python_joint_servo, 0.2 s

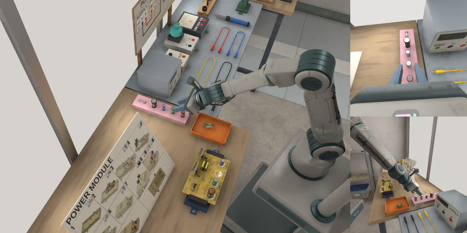R joints -37 22 -20 121 127 6 58, 592 192 83, 64 21 -74, 31 -95 0, 31. Torso joints 386. Camera 115 844 1140, 35 -46 -82, -76 -65 5
arm.servo_j([-0.647, 0.378, -0.340, 2.110, 2.211, 0.109, 1.019])
arm.gripper.move(0.031)
torso.move(0.386)

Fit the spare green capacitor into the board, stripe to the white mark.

arm.servo_j([-0.689, 0.457, -0.401, 2.078, 2.257, 0.163, 0.999])
